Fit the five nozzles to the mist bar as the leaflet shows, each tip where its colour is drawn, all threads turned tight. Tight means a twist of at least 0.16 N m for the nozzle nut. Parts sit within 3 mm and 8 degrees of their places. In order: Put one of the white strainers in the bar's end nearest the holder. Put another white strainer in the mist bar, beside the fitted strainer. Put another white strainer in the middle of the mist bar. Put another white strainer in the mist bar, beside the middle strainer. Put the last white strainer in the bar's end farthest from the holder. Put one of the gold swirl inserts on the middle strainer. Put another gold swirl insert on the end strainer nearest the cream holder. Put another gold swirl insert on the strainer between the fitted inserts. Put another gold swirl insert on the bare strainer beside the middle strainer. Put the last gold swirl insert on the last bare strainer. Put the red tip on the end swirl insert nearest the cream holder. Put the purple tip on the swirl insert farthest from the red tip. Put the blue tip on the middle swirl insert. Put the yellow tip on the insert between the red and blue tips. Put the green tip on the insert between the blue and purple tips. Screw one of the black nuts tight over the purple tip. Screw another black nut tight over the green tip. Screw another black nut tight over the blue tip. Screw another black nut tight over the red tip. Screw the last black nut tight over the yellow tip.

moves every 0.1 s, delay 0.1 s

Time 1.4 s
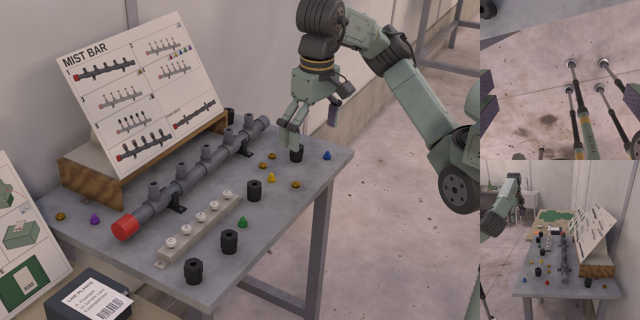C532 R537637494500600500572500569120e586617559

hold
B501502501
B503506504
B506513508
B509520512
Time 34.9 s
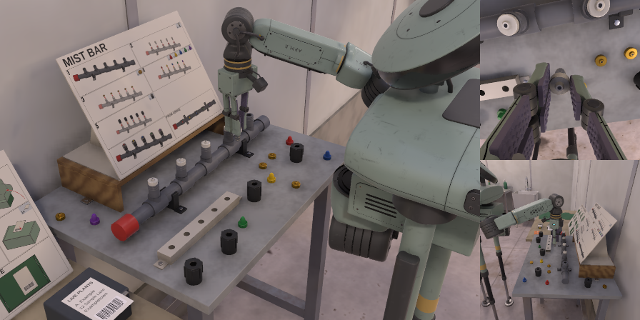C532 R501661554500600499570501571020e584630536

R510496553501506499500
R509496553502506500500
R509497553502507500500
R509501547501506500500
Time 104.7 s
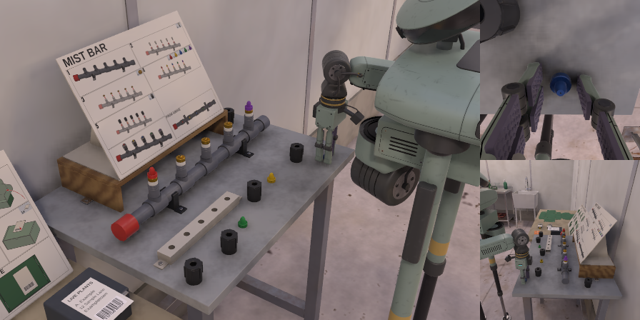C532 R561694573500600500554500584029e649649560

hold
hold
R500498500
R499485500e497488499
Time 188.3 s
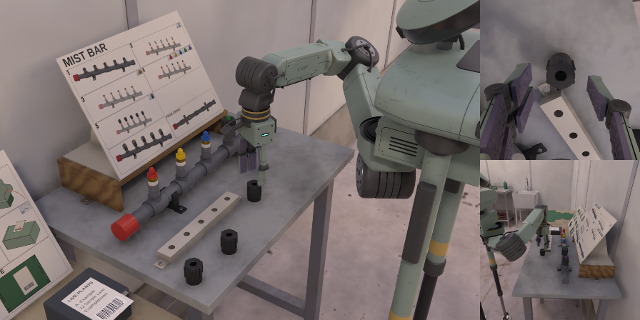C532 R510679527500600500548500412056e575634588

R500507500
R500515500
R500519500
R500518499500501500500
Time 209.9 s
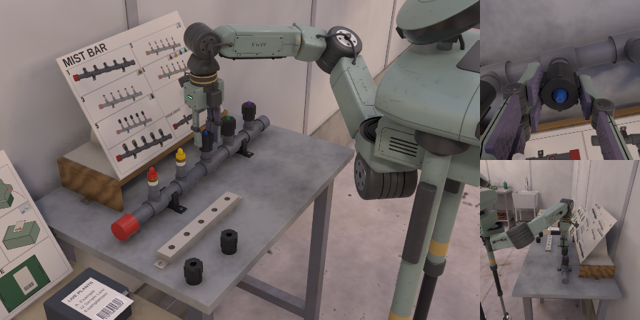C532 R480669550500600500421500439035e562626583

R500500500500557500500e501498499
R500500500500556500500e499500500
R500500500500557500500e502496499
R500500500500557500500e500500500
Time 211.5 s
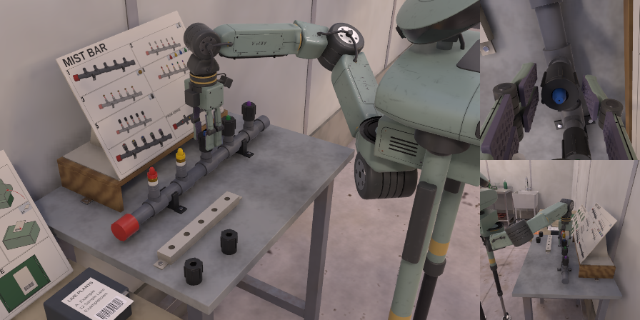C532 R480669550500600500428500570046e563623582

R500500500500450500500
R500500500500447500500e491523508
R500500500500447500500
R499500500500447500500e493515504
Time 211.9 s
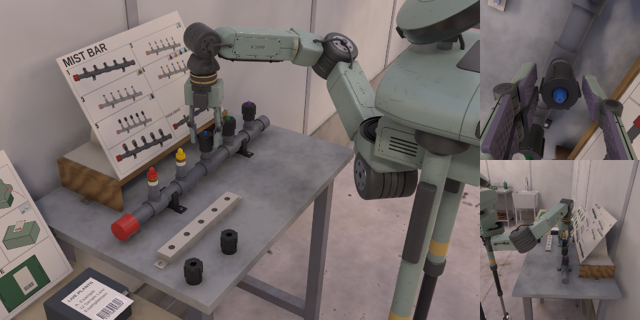C532 R480669550500600500400500507046e561630584

R499500500500448500500e498504501
R500500500500447500500
R501500500500447500500e501499500
R500501500500447500500e500500500
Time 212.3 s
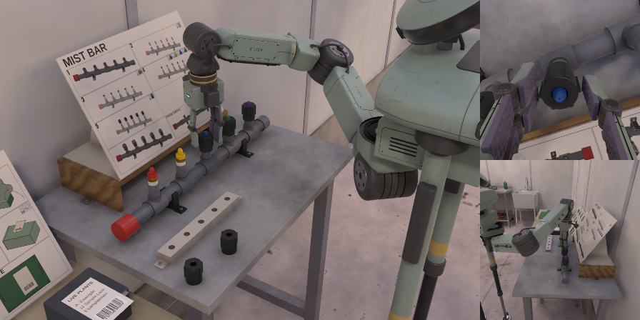C532 R480669550500600500423500436046e558635585

R500500500500447500500e502495499
R500500500500447500500
R500500500500448501500e501499500
R500500500500447501500e500501500
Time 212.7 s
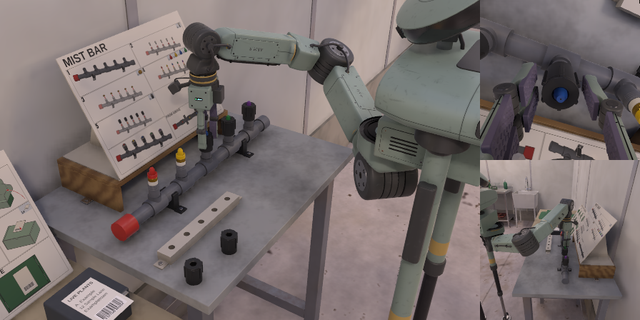C532 R480669550500600500488500401046e558634585

R500500500500447500500e502496499
R500500500500448500500e500500500
R500500500500447500500e499501500
R500500500500446500500e500501500
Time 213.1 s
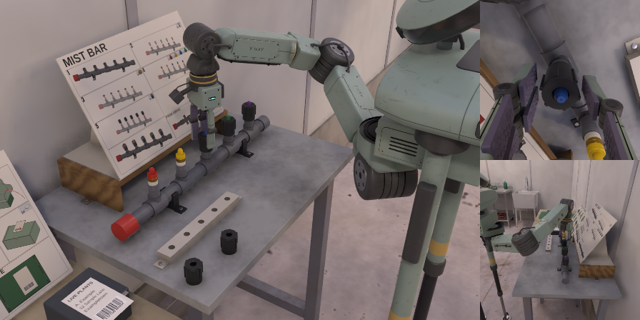C532 R480669550500600500559500420046e559634585

R500500500500447500500e500499500
R500500500500447500500e501498500
R500500500500447500500
R500500500500448500500e501498499
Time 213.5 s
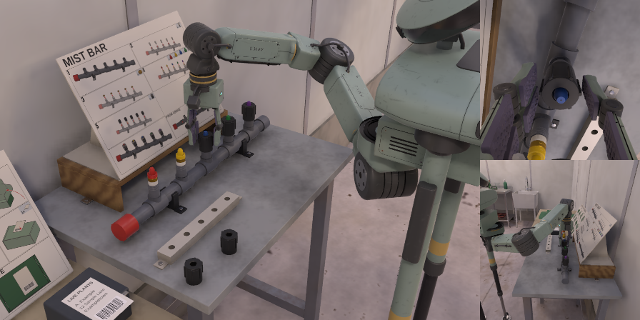C532 R480669550500600500599500484046e559634585

R500500500500465500500
R500499500501484500500
R500500500
R500501500500500500500
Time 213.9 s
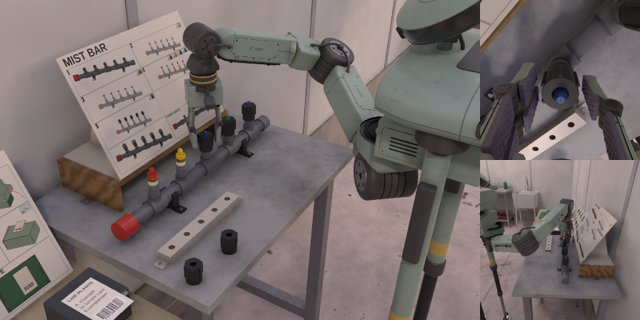C532 R480669550500600500597500525046e559634585

R500500500500500500484
R500500500
hold
hold
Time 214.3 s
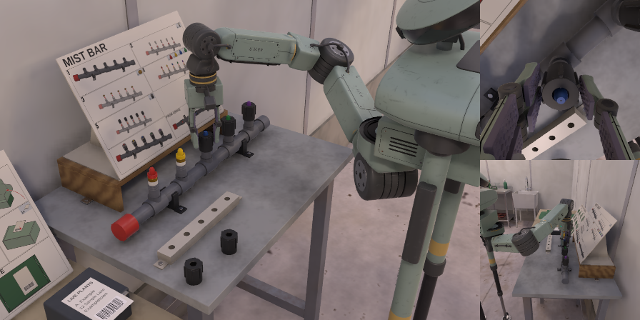C532 R480669550500600500597500525036e559634585

hold
hold
R500500500499502500493
R500500500499519500504
R500500500500540501500
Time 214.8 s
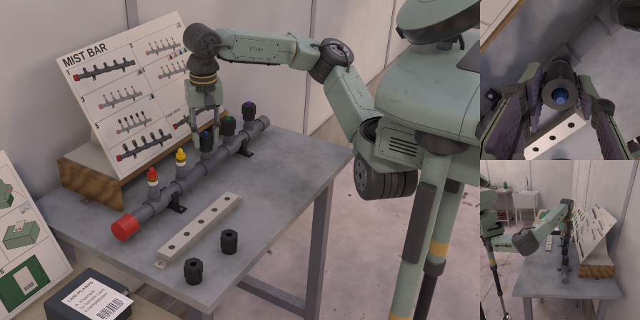C532 R480669550500600500598500522035e559634585

R500500500500553501500
R500500500500556500500
R500500500500557500500e505488496
R500500500500557500500e502496499
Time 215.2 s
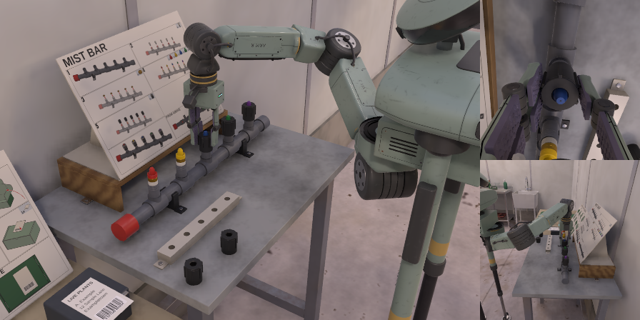C532 R480669550500600500586500450035e562627583

R500500500500557500500e500500500
R500500500500558500500e501498499
R500500500500556500500e500499499
R500500500500557500500e499502501
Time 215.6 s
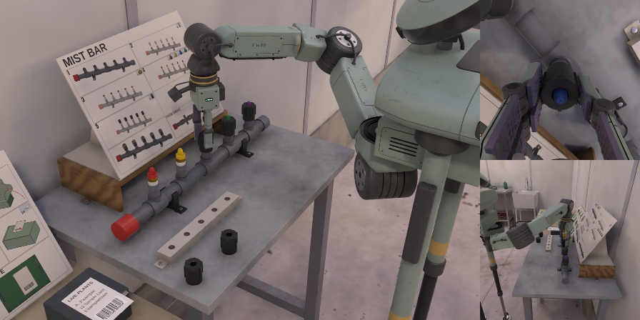C532 R480669550500600500522500403035e563626583

R500500500500557500500e500499500
R500500500499557500500e500500500
R500500500499557500500e501498499
R500500500500556500500e499503501
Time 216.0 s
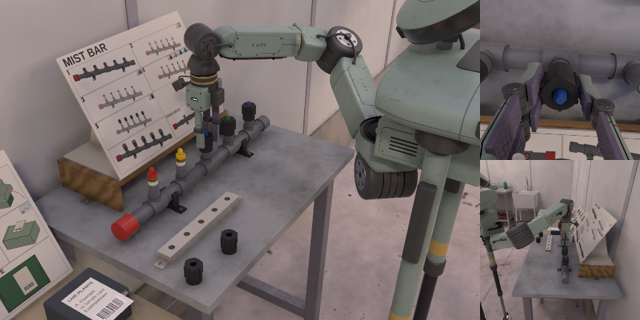C532 R480669550500600500444500417035e563626583

R500500500500547500500
R500500500499534500500
R500500501500521500500
hold
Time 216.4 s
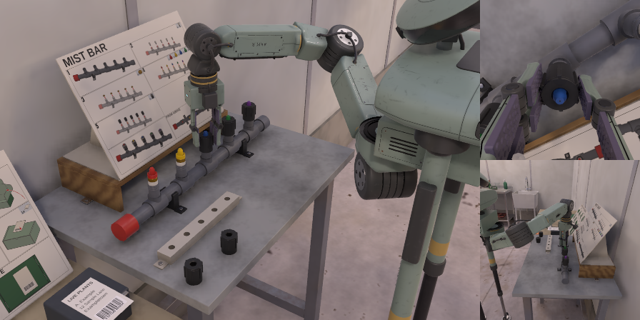C532 R480669550500600500407500463036e563625582

R500500500500503500500
hold
R500500500500501500520
hold
hold
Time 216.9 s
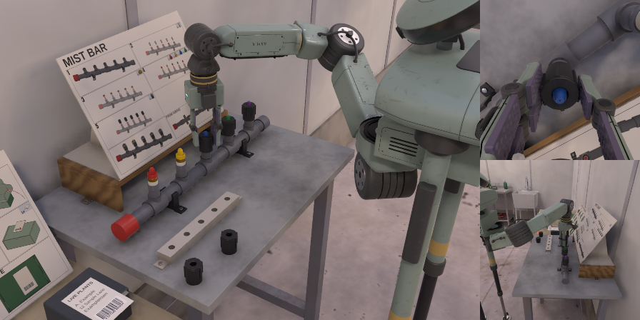C532 R480669550500600500406500467036e563624582

hold
hold
hold
R500499500e498503501
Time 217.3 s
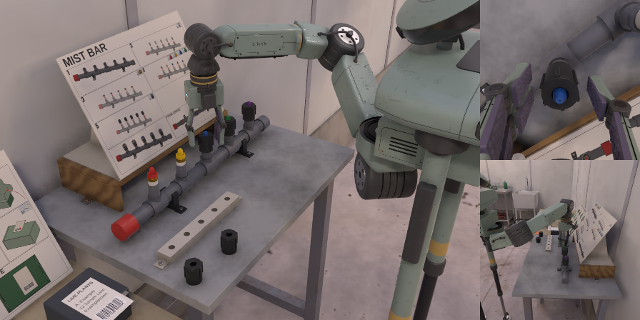C532 R480669550500600500406500467056e564624582

R500489497e494508503
R501478493e491506501
R505483478e492500498
R509498460
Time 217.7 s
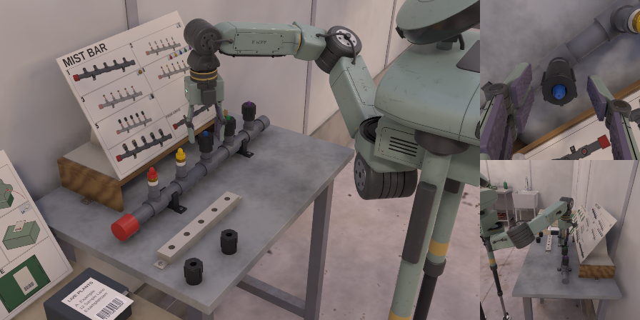C532 R480665549499600500406499467056e562626582

R510510451500497500500
R509512452500493500500
R509511457499477499500
R508509462499459499500
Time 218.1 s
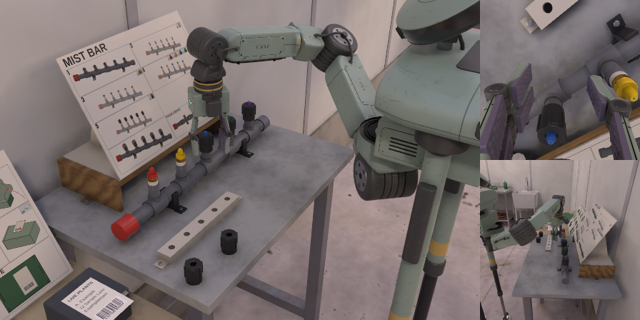C532 R484666531499600501407499463056e558624580

R507509465499448500500
R507509466500446500500
R508508466500447500500e473515496
R507508466500447500500
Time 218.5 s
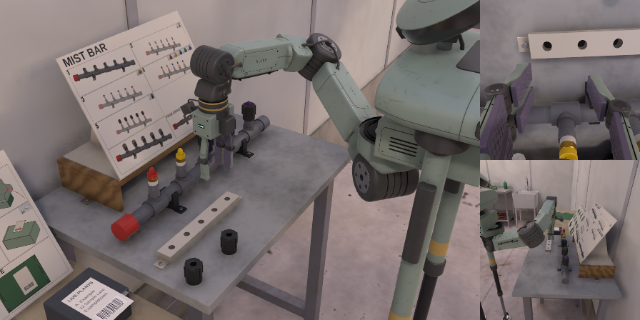C532 R488670516500600500450500413056e548630580

R507508466500447500500
R507509465500446500500e470515489
R507508467500447500500e476505487
R508508466500446500500e478499485
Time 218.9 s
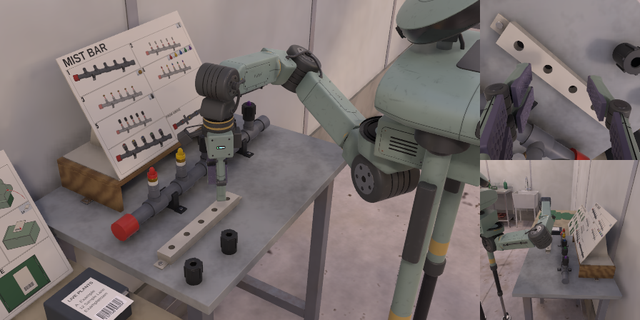C532 R491674500499600500534501406056e533636575

R507508466500447500500e474505484
R507509466499447500500e476502482
R506508468499450499500e478502483
R506506472500455500500e478504482
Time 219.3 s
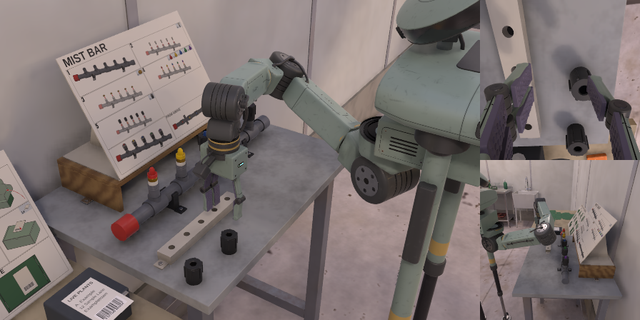C532 R494677487499600500586501449056e525637569

R504505481500469500500
R502502492500487500500
hold
R500500500499500500500
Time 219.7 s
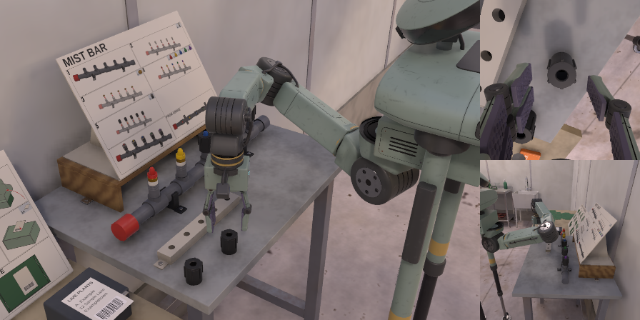C532 R496679479500600500600500491056e519638564

hold
hold
R501506500
R501513500
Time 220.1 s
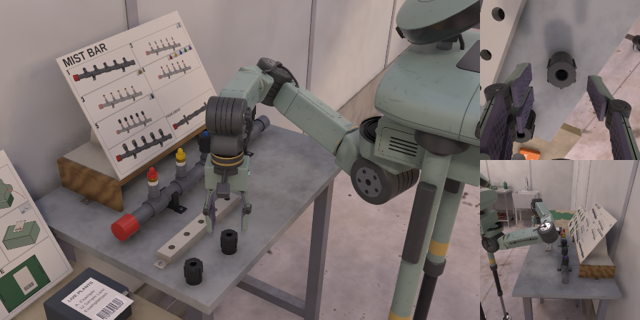C532 R496679479500600500600500491056e519639564

R500519500
R500519500
R501517500
R501513500
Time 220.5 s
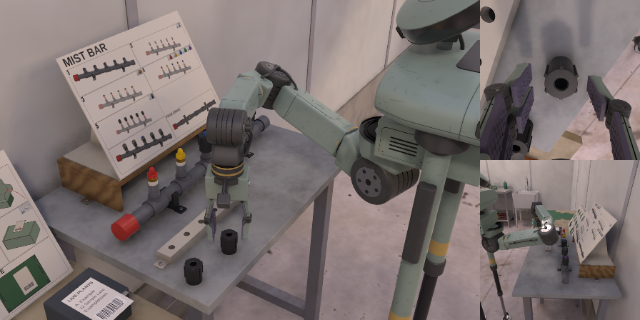C532 R496686479500600500600500491056e518642565

R500508500
hold
hold
hold
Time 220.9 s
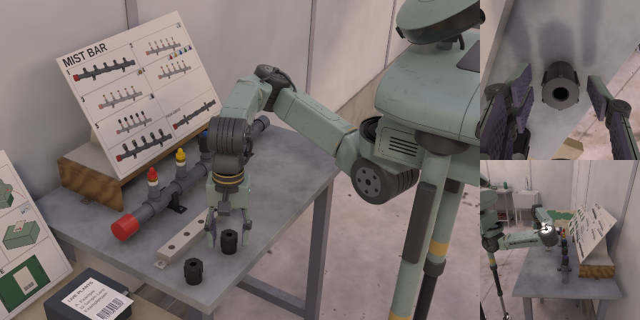C532 R496690479500600500600500491056e518643565

R500500500500500500470
hold
hold
hold
hold
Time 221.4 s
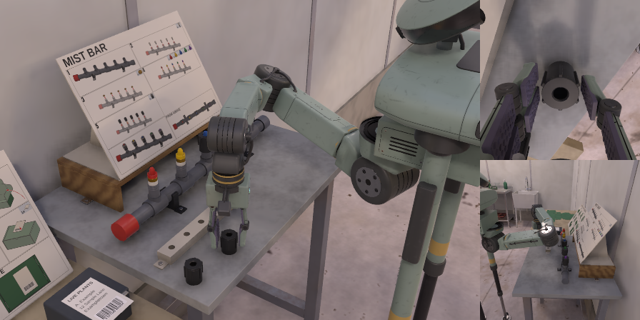C532 R496690479500600500600500491039e518643565

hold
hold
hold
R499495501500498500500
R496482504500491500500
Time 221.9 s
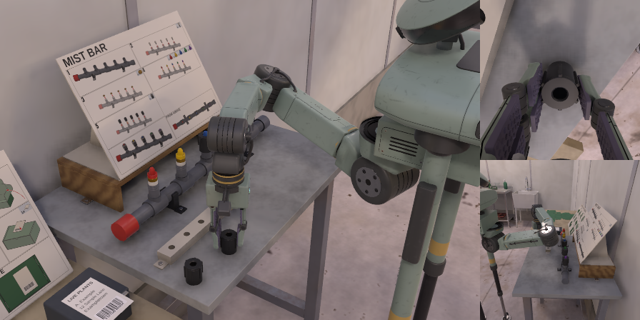C532 R496690479500600500600500491035e518643565

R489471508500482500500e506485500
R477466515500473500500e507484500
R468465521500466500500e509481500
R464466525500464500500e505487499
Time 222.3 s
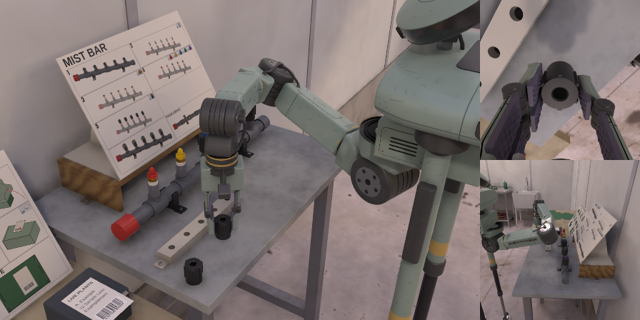C532 R491679482500600499599500514035e520639566

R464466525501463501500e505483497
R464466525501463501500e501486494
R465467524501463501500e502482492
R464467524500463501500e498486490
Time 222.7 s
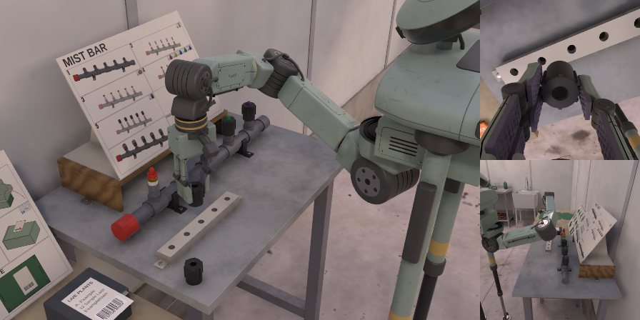C532 R474663494501600499574500567035e522632564

R463467525501463501500e492491487
R462471526501463501500e493488485
R465481524501465501500e494489487
R472498519501470501500
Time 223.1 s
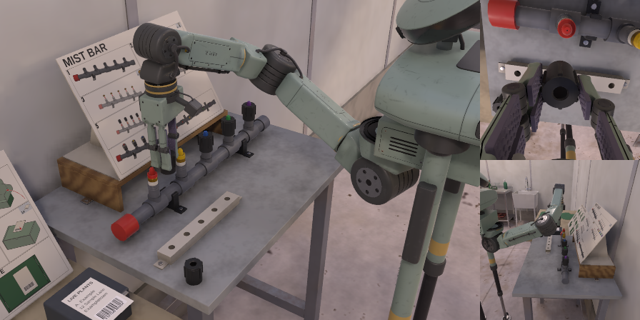C532 R461652503501600499536500593035e520628560

R483512510501480501500
R492512505500489501500
hold
hold
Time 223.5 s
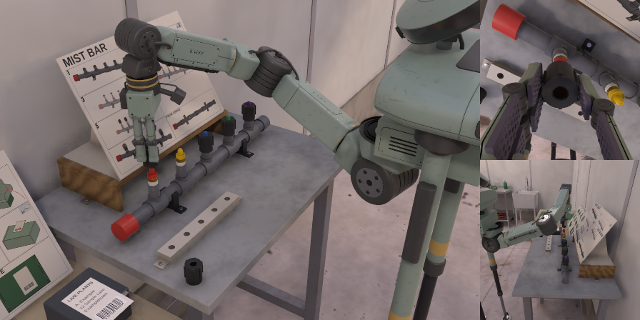C532 R453653508501600499505500600035e518630558

hold
R499509499
R499517499501500500500
R500522499e504503506
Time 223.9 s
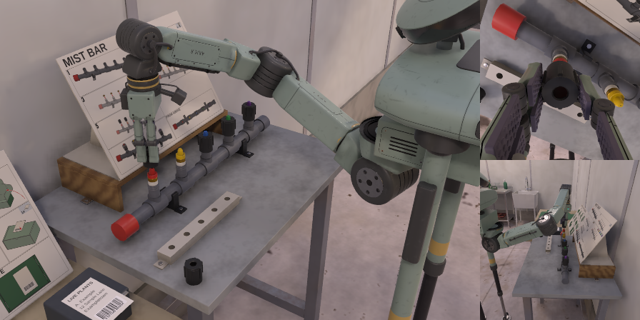C532 R453655508500600500505500600035e518631559

R500522500e507497506
R500519500e506499505
R499516500
R499513500
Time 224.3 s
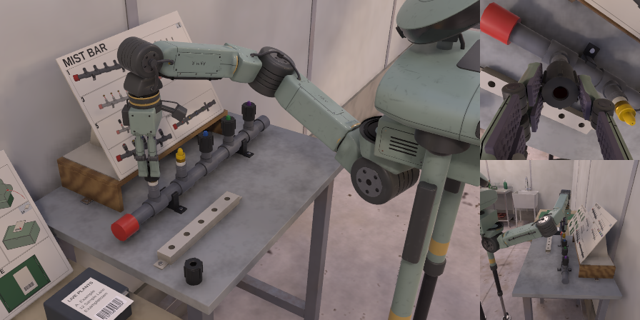C532 R453663508500600500505500600035e520631561

R500510500
hold
R500507500500504500500
R500507500499522499500
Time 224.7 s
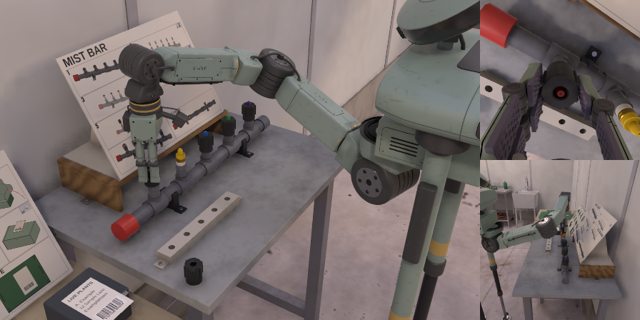C532 R453666508499600500505500600035e520632562

R500506500499543499500
R499504501500555501500e505492501
R498503501500557500500e504492500
R499503501500555500500
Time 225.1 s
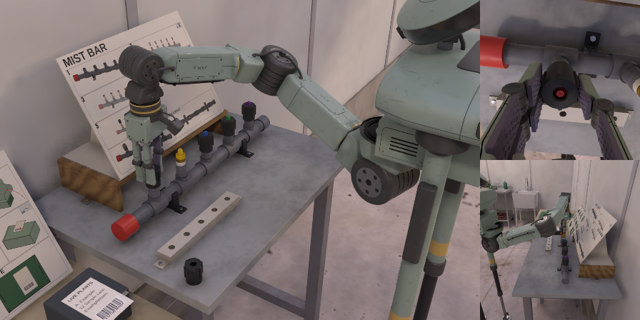C532 R453667508500600500553500585035e521630562

R499503501501556500500
R499503501501557500500
R499503502500557500500e503496500
R500503502500557500500e499505502
